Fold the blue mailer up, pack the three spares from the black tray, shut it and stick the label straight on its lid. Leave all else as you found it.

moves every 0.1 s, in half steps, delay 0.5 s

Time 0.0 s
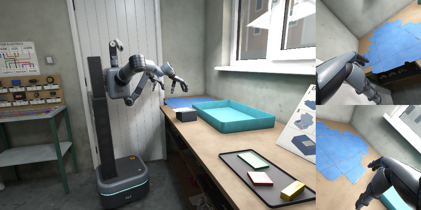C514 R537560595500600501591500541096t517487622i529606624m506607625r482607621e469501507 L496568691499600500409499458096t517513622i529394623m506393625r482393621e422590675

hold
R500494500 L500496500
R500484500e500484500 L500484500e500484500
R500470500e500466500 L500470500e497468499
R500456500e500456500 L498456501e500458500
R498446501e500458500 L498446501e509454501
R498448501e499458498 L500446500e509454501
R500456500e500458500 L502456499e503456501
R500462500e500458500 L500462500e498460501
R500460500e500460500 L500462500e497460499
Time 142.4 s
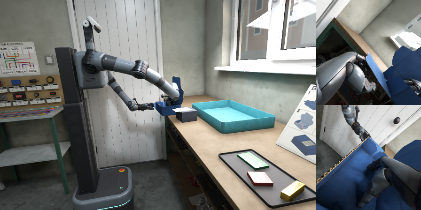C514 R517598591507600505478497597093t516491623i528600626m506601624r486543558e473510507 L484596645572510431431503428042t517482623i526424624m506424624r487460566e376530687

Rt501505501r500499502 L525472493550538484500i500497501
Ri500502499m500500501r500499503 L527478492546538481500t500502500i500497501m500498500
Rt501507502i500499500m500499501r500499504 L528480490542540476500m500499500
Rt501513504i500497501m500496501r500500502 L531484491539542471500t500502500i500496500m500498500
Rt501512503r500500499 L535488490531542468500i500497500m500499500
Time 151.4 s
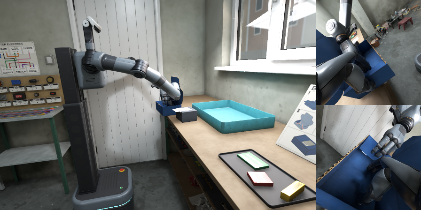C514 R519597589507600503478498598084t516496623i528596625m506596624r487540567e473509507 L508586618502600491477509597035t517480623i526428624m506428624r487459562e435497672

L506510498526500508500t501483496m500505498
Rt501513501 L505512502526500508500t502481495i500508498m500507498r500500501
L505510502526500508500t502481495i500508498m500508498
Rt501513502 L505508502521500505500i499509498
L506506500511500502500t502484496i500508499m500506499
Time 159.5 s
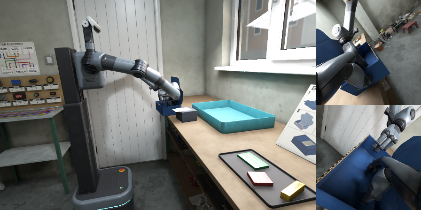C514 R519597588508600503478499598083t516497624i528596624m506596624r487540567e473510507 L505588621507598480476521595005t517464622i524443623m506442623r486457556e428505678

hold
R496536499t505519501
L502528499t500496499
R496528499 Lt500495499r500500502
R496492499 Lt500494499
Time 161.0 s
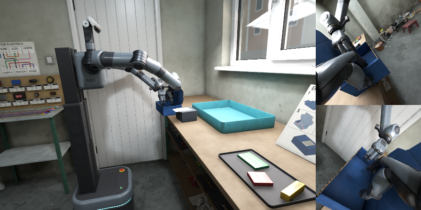C514 R518576581505600503476498597064t517510624i527590625m506590625r487541566e473494496 L505588621508598480477521595008t517466623i525442623m506441623r486457556e428506678

R504506505498500501500t500504499m500497499 L497526503t500492497i500501500
Rt501517497i499491499m500491498r500500497 Li500502500
Rt500501500i500499500m500499500r500500499 L497526503
R507504502t501511498i499493499m500493499r500500498
R517514505503492501500t499495501i500500501m500499501r500500502 Li500502499
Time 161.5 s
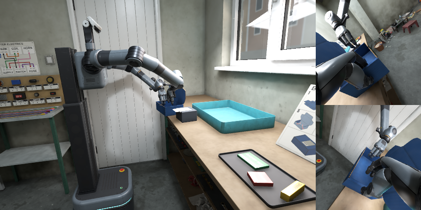C514 R518575567500600501476499597042t517519624i526576624m506577625r487540567e470492489 L506588620508598480477521595008t517465623i525441623m506441623r486457556e428506678

R527528505505486502500t500505500i500497500m500497500r500500501 Lt500494498i500501499m500499500
R525542504508488504500t499496501i500501500m500501501r500500502 L500516500503492508500t500495498
R517548500508492504500t500502500i500497500m500498500r500500501 L503506497507484508500i500501499m500499500r500502501
R506552498507496502500t501511497i499493498m500494498r500500498 L505496496514488510500
R499550498507498502500t500499500i500501500m500500501r500500499 L506488498519494510500r500501500
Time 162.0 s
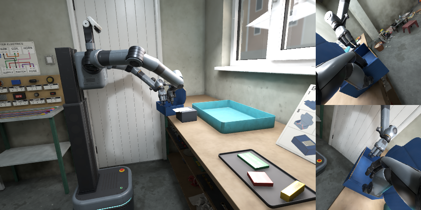C514 R519575567500600501476500597025t518528622i526569624m506570624r487540565e471494490 L506588620508598480477521595007t517465622i525441624m506441623r486457557e428506678

R499534498t501507498i500498499m500497499r500500499 L505488496513498508500t500496498
Rt501513496i500496499m500495498r500500497 Lt501497499
Rt502518495i499492498m500492497
R497500503t502516495 L498500501t500502501i500498501m500499502r500501510
Rt503521491i499492497m500493497r500500497 Lt500503501i500499502m500502502
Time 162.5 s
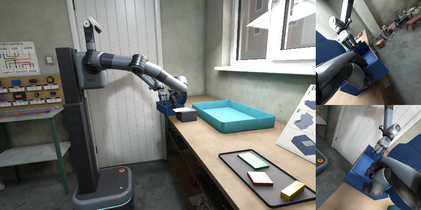C514 R523587568497600507468492594018t517531622i525565624m506566623r487540566e472505495 L507588620506599488469513594008t517464622i525440623m506440623r487459557e429500678

Rt504526487i499489496m500490495 Lt500502501i500500502
Rr500500497 Li500503500m500505500
Rt504527487i499486496m500486495r500500497 Li500505500m500505500
Ri499485495 Li499505500m500505500
Rt504527486i499484494m500485494r500501498 Li500504500m500505500
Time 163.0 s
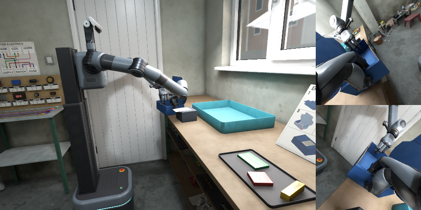C514 R522590568497600508468491594005t518539620i525560622m506561622r487540562e471507496 L507586620503600492468509594014t517470623i525440624m506439624r487460564e431498677

Rt504529485i499483494m500484493 Li500504500m500501500
Rr500501499 Lt502483496i500506498m500505497r500500498
Lt504469488i499512494m500511492r500500497
Rr500501499 Lt506458480i499517490m500517489
Lt505461481r500500497
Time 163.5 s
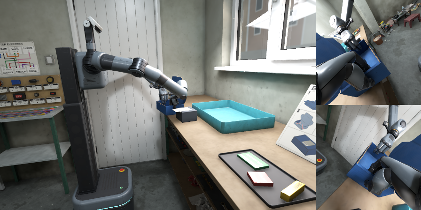C514 R522589568497600509468491594004t517540621i525560623m506560622r487540558e471507496 L507586620503600492468509594011t516473624i524444625m506446625r487460567e431498677

Rt505531484r500501499 Li499518491m500517490r500500497
hold
Lr500500497
R498498501 L501496497r500500497
R498480501 L499480496
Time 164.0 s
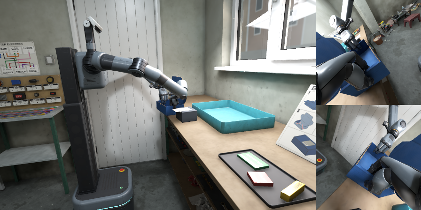C514 R522589568497600509468491594003t517539621i525558623m506559623r487542557e471507496 L507587620503600492468509594003t516468623i524448623m506448623r487460564e431498677

R496460501 L497458497t506462481m500518489r500499497
R489442500 L492442496
R480434497e496446470 L485436493
R473428495 L477428489
R468426492 L471424489r500499499
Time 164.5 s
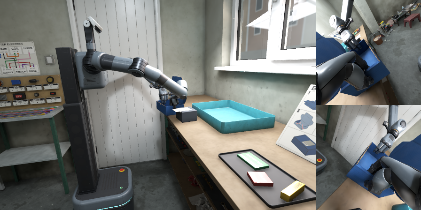C514 R522588567497600508468491594003t517539621i525558623m506559623r486543556e471506495 L507585620503600492468509594003t516468623i524448624m506448624r487460559e430497677

R465424491 L468422488
R465426491 L468426488
R476450494 L480450490
R489480500 L492480494
hold
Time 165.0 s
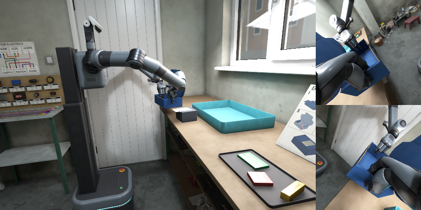C514 R517569566498600508468491594003t517539621i525558623m506559623r486543556e470493486 L501566618503600492468508594003t516468623i524448624m506448624r487458557e425485681

hold
R499500503
R496498501 B500500498
B500500491
L501498497 B500500483
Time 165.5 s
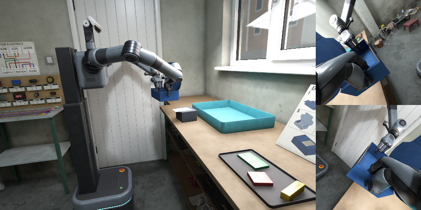C514 R513561564497600508468491594003t517539621i525558623m506559623r486543556e467486481 L497558617503600492468508594003t516468623i524448624m506448624r487458556e421479683

B500500474
R499500498 L502498495 B500500467
B500500460
L501498496 B500500454
R498498501 L501498496 B500500449
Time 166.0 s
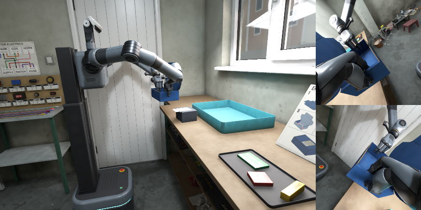C514 R513561560497600508471492595003t517539621i525558623m506559623r486543556e465486479 L499558613503600492471509595003t516468623i524448624m506448624r487458556e423479682

R498498501500502500500 B500500444
B500500438
B500500433
R498498501 B500500428
B500500424
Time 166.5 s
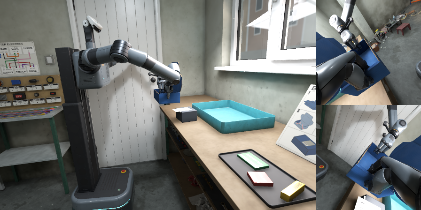C514 R510561536499600508487491599003t517539621i525558623m506559623r486543556e451486466 L505558591501600492487509599003t516468623i524448624m506448624r487458556e441479672

L499498496 B500500421
B500500418
B500500415
B500500415
B500500414
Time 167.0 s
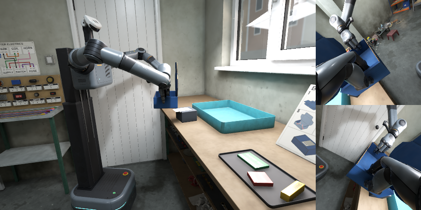C514 R498561501501600508514492599003t517539621i525558623m506559623r486543556e423486448 L507558555499600492513509599003t516468623i524448624m506448624r487458556e465479651

B500500414
B500500414
B500500416
B500500417
B500500420
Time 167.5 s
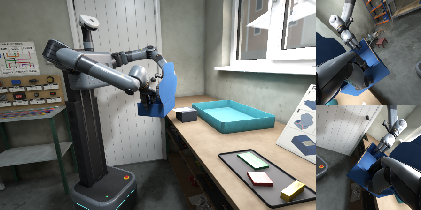C514 R475561468503600508541492591003t517539621i525558623m506559623r486543556e385486438 L499558517497600492540508591003t516468623i524448624m506448624r487458556e487479618

B500500422
B500500426
B500500431
B500500437
B500500442
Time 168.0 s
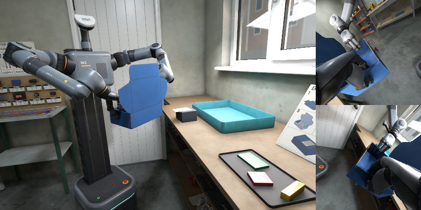C514 R441561440505600507566492574003t517539621i525558623m506559623r486543556e346486440 L479558480495600494566508575003t516468623i524448624m506448624r487458556e498479580

B500500447
L500498500 B500500453
R503498503t506531484m500485491 L500498500 B500500460
R505498502 B500500467
B500500474
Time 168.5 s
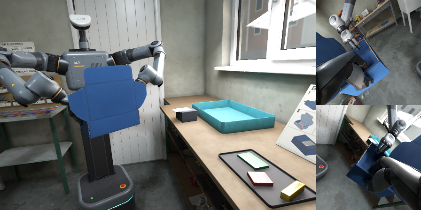C514 R405561426507600505584491554003t517539621i525558623m506559623r486543556e315486450 L452558454493600495584508554003t516468623i524448624m506448624r487458556e498479547

L501498502 B500500481
B500500488
R505498502 L503498501
B504500499
B510500501
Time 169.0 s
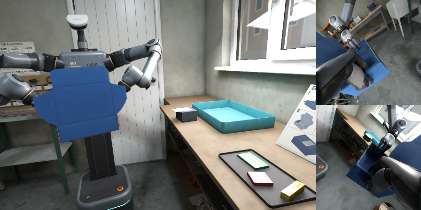C514 R388561423508600504590491543003t517539621i525558623m506559622r486543556e300486459 L438558445493600496590508543003t516468623i524448624m506448624r487458556e494479529

B518500500
L500502494 B525500500
R503502497 B532500500
B539500500
B545500500
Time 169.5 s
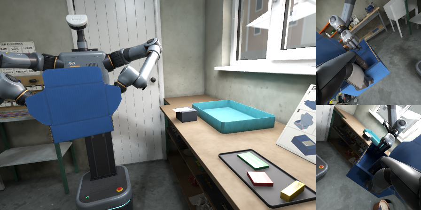C514 R386560422508600503591492541003t517539621i525558623m506559623r486543556e298486458 L436557443492600496591509541003t516468623i524448624m506448624r487458556e494479525

B550500499
B555500499
B560500499
B564500499
B565500499
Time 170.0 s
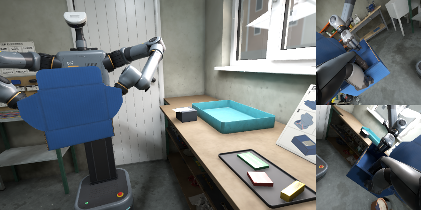C514 R391561401508600503591492541003t517539621i525558623m506559622r486543556e303486441 L442558422492600496591508541003t516468623i524448624m506448624r487458556e499479508

B567500499
B568500499
B569500499
Lt507462481i499517492r500499500 B569500499
B566500499
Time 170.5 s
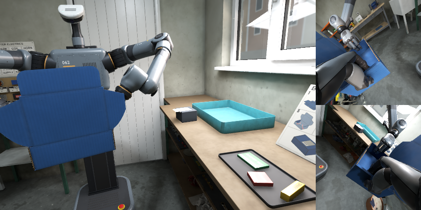C514 R399561372508600504591492541003t517539621i525558623m506559622r486543556e312486410 L450558393492600496591508541003t516468623i524448624m506448624r487458556e508479476

B564500498
B561500499
B556500499
B552500499
B547500499
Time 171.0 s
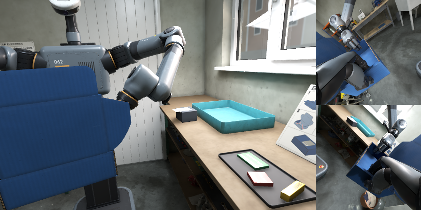C514 R410561334507600504591492540003t517539621i525558623m506559622r486543556e322486375 L461558354492600497591508541003t516468623i524448624m506448624r486457556e518479441

B541500499
B535500500
B528500500
B520500500
B513500500
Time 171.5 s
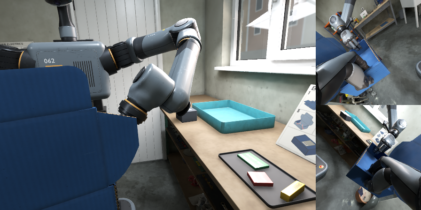C514 R417561306508600504591492540003t517539621i525558623m506559622r486543556e330486347 L468558327492600497591508540003t516468623i524448624m506448624r486457556e526479412

hold
B501500503
B499500509
B500500518
B500500527
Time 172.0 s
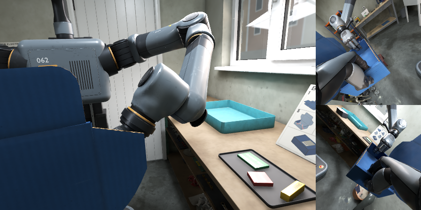C514 R420561295507600504591492540003t517539621i525558623m506559622r486543556e333486334 L471558316492600497591508540003t516468623i524448624m506448624r486457556e530479399

R506500500500498500500 B500500534
R507500502 L503500501 B500500541
L501498502 B500500547
B500500553
B500500557
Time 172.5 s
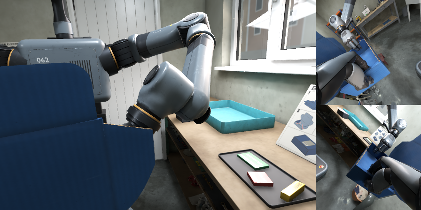C514 R428561296507600504589491545003t517539621i525558623m506559622r486543556e338486331 L478558320493600496589508545003t516468623i524448624m506448624r486457556e532479404

R503498503 L500498500 B500500563
B500500568
B500500573
B500500577
R503496503 B500500580
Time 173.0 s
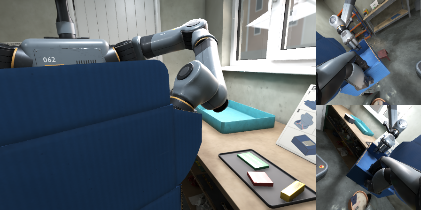C514 R455561303506600505578492562003t517539621i525558623m506558622r486543556e359486320 L499558335494600495578508561003t517468623i524448624m506448624r486457556e536479427

B500500582
R501498504 L500498500 B500500585
B500500587
B500500586
L498498501 B500500585
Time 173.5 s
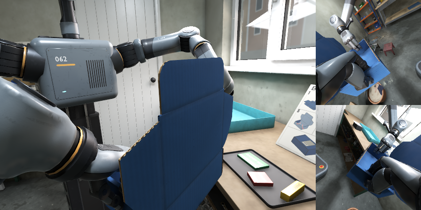C514 R487561319505600507560492579003t517539621i525558623m506558622r486543556e392486311 L522558361495600493561508579003t517468623i524448624m506448624r486457556e534479462

B500500585
B500500583
B500500580
B499500577
B499500574
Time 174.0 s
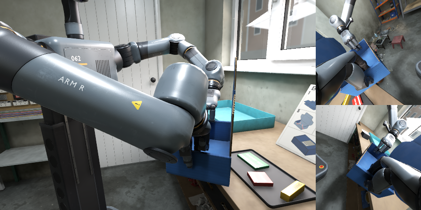C514 R520561350502600508533492594003t517539621i525558623m506558622r486543556e433486312 L540558401497600492533509594003t517468623i524448624m506448624r486457556e520479500

B500500570
B501500564
B500500559
B500500553
R498498501 L499498496 B500500547
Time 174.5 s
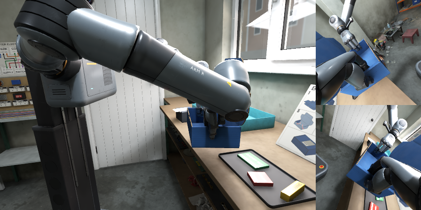C514 R540561386500600508504492600003t517539621i525558623m506559622r486543556e468486325 L544558441500600491504509600003t517468623i524448624m506448624r486457556e496479530

B500500540
L501498496 B500500532
R499498498 B500500525
B500500518
B500500511
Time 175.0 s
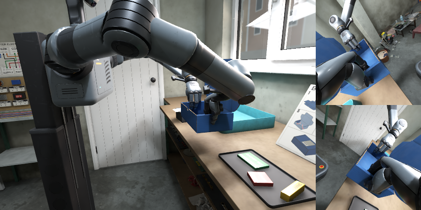C514 R548561416498600508482492598003t517539621i525558623m506558622r486543556e490486341 L541558470502600492483509598003t517468623i524448624m506448624r486457556e475479547

L501498496
hold
hold
hold
hold
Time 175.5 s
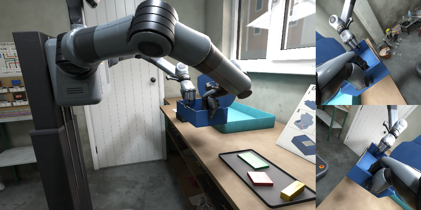C514 R550561428498600508474492596003t517539621i525558623m506559622r486543556e498486348 L537558481502600492475509596003t517468623i524448624m506448624r486457556e465479552

hold
R494522506502508499500 L510522505500506500500
R491548510502514499500 L517546511500514500500
R491564510500514500500 L518560508498514501500
R494566508500512500500 L515562507498510501500
R494568506 L508566504500506500500
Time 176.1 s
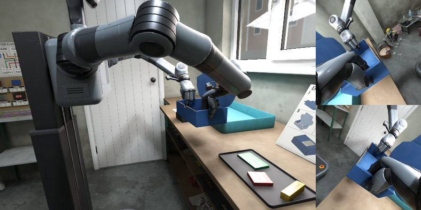C514 R550561428498600508474492596003t517539621i525558623m506558622r486543556e498486348 L537558481502600492475508596003t517468623i524448624m506448624r486457556e465479552

R496566506 L503566501
R497560503500502500500 L501560497
R499550503 L501552496
R501540502 L499540496
R499528503 L499530498499500498500
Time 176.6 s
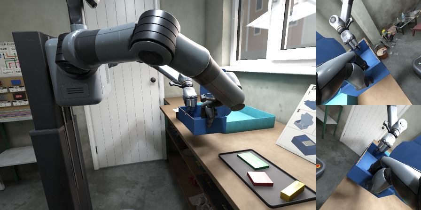C514 R548575429498600508484492598003t517539621i525558623m506558622r486543556e498493348 L541571483501600491484509598003t517468623i524448624m506448624r486457556e471489549

R499514503 L499516498
hold
hold
Rt504523490i499488495m500489495 Lt505471488i499513493m500514492
Rt501508497i500496498m500496498 L501498497t502489497i500505498m500505498
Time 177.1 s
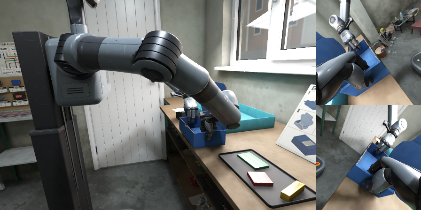C514 R548589429498600508484492598003t517539621i525558623m506559622r486543556e499501350 L541586484501600492484508598003t517468623i524448624m506448624r486457556e473497547

Rt500499500i500501500m500501500 Lt500501500i500499500m500499500
Rt500499500 Lt500501500i500499500
Rt500499500i500502500m500502500 Lt500501500i500498500m500498500
Rt500499500i500503500m500502500 Lt500501499i500497500m500497500
Rt500494500i501506500m500506500r500499502 Lt500503499i501492500m500492500r500501502
Rt500491501i501506501m500507501r500499505 Lt500507499i501487500m500487500r500501505
Rt500490501i500505501m500505501r500497506 Li501488501m500488501r500501505
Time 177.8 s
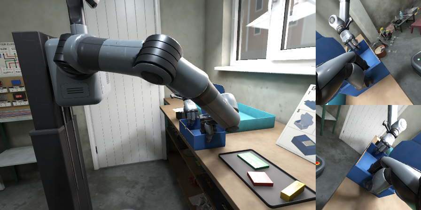C514 R548590429499600508484492598007t517536622i525559623m506560623r486543556e499502351 L541587483501600492484508598007t517471624i524447624m506447624r486457556e473498547

Rt500495501i500503501m500503501r500498506 Lt500503501r500501505
R500494500t500496501i500504501m500503501r500499505 L500496500i500496501m500495501r500501505
R500468500i500503500r500500504 L501472502t500498501i500497500m500497500r500501504
R501440502500498500500t500498500i500503500m500503501 L501446504t500499500i500497500m500497500r500501503
R499426503t500499500r500500502 L499432504500498500500
